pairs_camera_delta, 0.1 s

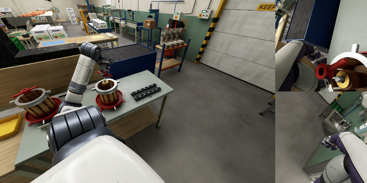R 612 156 -22, 0 74 68, 76 -44 48, 96, tips 15 -12 123, 21 106 124, 4 106 125, -13 107 122, -28 104 102. L -235 -132 683, -24 67 71, -24 66 -71, 28, tips 15 -24 124, 24 -67 125, 6 -67 125, -10 -42 56, -22 -42 51. Head 50 43. Camera 649, 0 -74 -68

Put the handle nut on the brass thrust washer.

R: position x=+0 y=+0 z=+0 | L: position x=-6 y=+19 z=-3 rotation rx=-0.8 ry=+0.4 rz=+0.3 grip=-15 thumb thumb_x=+1 thumb_y=-20 thumb_z=-5 index index_x=-1 index_y=+9 index_z=-2 middle middle_x=-1 middle_y=+10 middle_z=-4 ring ring_x=+0 ring_y=+1 ring_z=+1 little little_x=+1 little_y=+1 little_z=+1 | head pan=-0.1 tilt=+0.0
